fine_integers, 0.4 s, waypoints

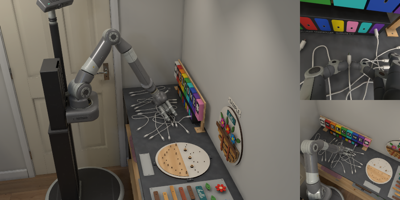R 669 64 885, 59 -13 -79, -7 -99 11, 4, tips 0 -17 158, 30 113 166, 0 11 160, -30 113 166. Base. Camera 215 -1890 2144, 13 85 -50, 99 -16 -1
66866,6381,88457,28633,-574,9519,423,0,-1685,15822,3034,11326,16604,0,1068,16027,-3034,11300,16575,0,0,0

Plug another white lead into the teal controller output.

66956,6366,88739,28629,-561,9510,55,0,-883,15420,3034,10388,17139,0,-132,15333,-3034,10360,17199,-1,0,1
